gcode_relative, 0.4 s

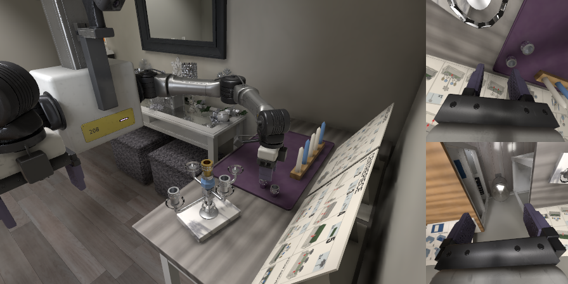R 500 -340 332, 0 0 -100, 0 100 0, 94. L 652 192 138, 0 0 -100, -20 98 0, 48. Base. Camera 905 -400 593, -55 68 -48, 79 62 -2

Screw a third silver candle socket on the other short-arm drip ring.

T2 G91 G1 X9.6 Y42.6 Z-48.2 A0.0 B-0.2 C7.1 S47.6
